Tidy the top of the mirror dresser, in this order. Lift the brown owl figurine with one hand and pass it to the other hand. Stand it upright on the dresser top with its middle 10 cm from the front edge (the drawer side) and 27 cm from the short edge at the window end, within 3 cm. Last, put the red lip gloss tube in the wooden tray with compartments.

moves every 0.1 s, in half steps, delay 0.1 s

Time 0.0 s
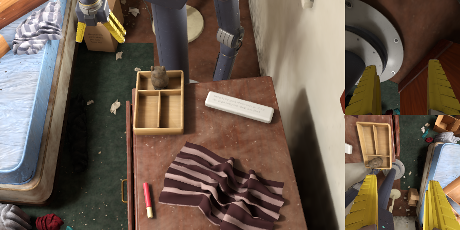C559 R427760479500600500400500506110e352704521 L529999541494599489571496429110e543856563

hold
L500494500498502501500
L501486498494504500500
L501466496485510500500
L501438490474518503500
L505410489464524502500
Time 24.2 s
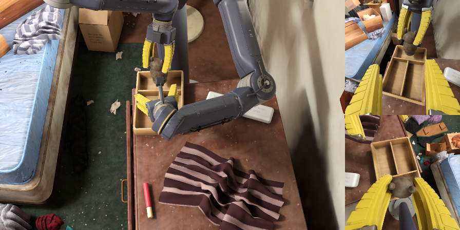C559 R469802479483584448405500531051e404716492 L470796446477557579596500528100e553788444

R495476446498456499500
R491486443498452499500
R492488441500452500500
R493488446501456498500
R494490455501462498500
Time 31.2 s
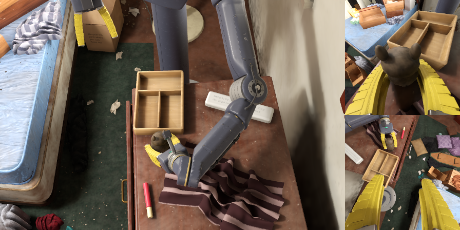C559 R426757475515584448404500472086e338697541 L470828415454557568583500556060e547794445

L500502500500500500523
hold
hold
hold
hold
hold
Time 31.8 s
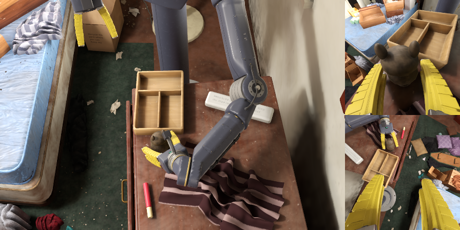C559 R426757475515584448404500472086e338697541 L470829415454557568583500556086e547794445

L501496496
L505492491
L511482482
L519470470
L522464460497502497500
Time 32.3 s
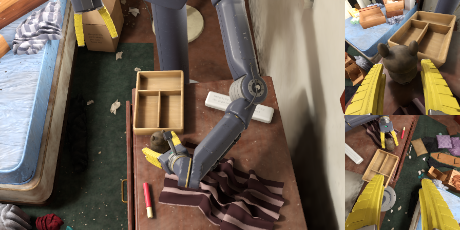C559 R426757475515584448404500472086e338697541 L471828414454557569583500556086e547792444

L518464453490504493500
L508470450481508488500
L496480449471512483500
L485490450462514479500
L481494449457516475500e458458486
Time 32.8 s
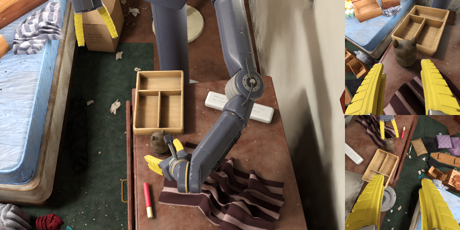C559 R426757475515584448404500472086e338697541 L474819401463569562586500551086e541777438

L478494446455518477494
L475496441452518478500
L473494436452520480481
L470492431453522482500e452456493
L468492429456524487469e452458494
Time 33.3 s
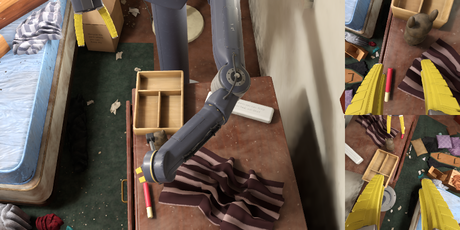C559 R426757475515584448404500472086e338697541 L469817385488594532593500536086e529766434

L472492432461522491500e459464497
L476494445469518493483e469474499
L484496462478512496500
L489500480486506498500
hold
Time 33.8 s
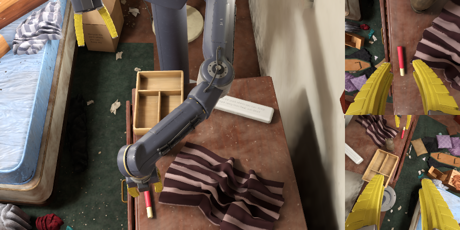C559 R426757475515584448404500472086e338697541 L462815369500600503598500518050e518757433

hold
hold
L500500500
L500502500500500500496
L499510502
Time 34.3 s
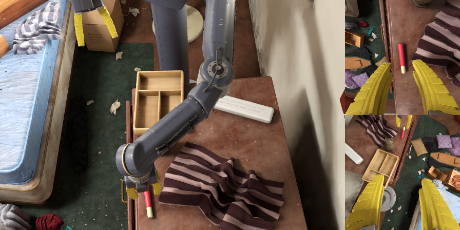C559 R426757475515584448404500472086e338697541 L461815368500600500598500518050e518757433

L498522506500500500487
L498538508
L496552507500500500482
L496560507
L498556508
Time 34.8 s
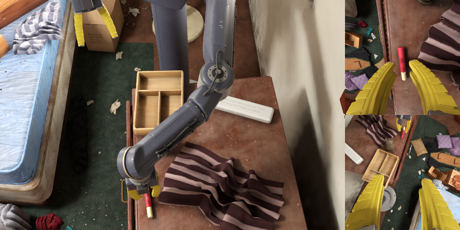C559 R426757475515584448404500472086e338697541 L461825370500600500598500518033e518762434

L501546504
L500536500
L498524499
L500514500
hold
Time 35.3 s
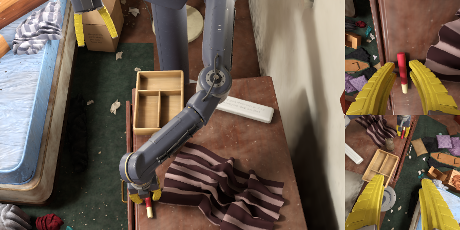C559 R426757475515584448404500472086e338697541 L460835370500600500598500518033e517768435

L500502500
hold
L500502500500500500490
L500502500500500500490
L500502500500500500490
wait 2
L500502500500500500474
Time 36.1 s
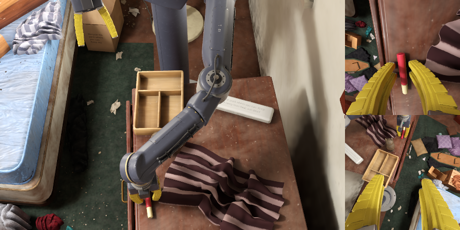C559 R426757475515584448404500472086e338697541 L460835371500600500598500518026e518769435

hold
L500500500
hold
hold
hold
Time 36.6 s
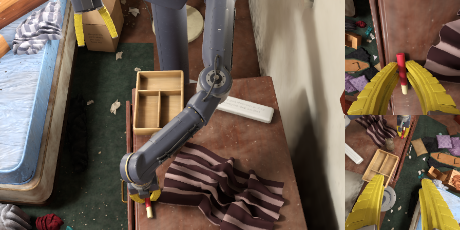C559 R426757475515584448404500472086e338697541 L460835371500600500598500518015e518769435

hold
L500492500
L499478502
L498458506
L496446515500502500500
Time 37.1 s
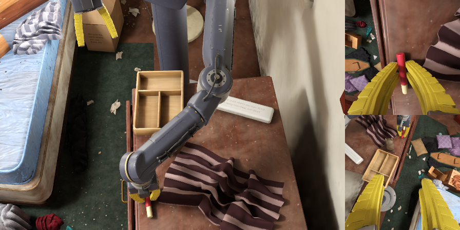C559 R426757475515584448404500472086e338697541 L460833371500600500598500518015e518767435

L490444535e528478496
L485450560502504499500e537486496
L478460585502506499500
L473472602502506501500
L470480612504506501500
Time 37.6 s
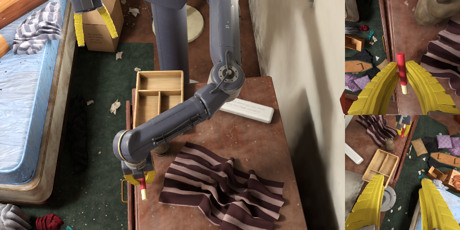C559 R426757475515584448404500472086e338697541 L457820383500600499599500515015e527762434

L471482616504508499500
L475484618504508499500e514508502
L483486616504508501500e514514502
L498494616504508501500e520514504
L510498617502506499500e524514505
